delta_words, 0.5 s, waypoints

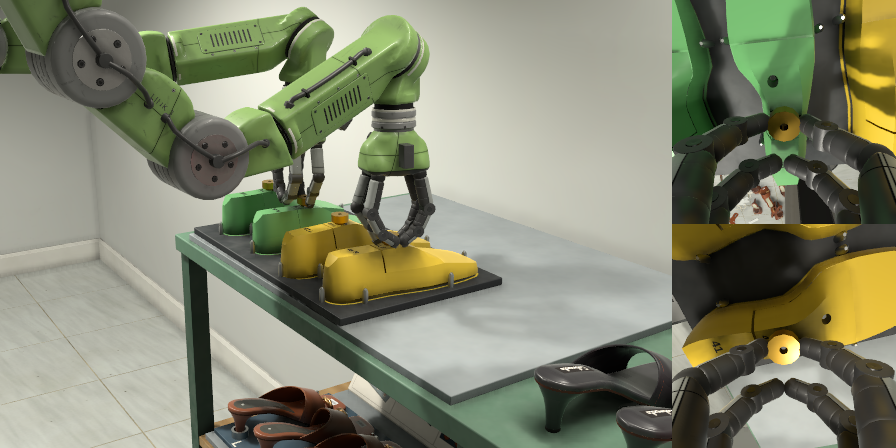R 80 368 1142, 2 100 -6, 95 0 32, 20, tips 19 -18 147, 18 18 147, -18 7 143, -18 -8 143. L -67 367 1353, -7 100 -3, 41 0 -91, 21, tips 18 18 147, 18 -19 147, -18 -9 143, -18 8 143. Base. Camera 474, 0 29 96, 100 0 0

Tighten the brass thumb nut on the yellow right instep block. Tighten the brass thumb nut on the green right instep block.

R left 2 cw 8 open 4t500497500i500502500m500504501r500496501 L away 2 cw 8 open 3t500501500i500498500m500499499r500501499 B500500500
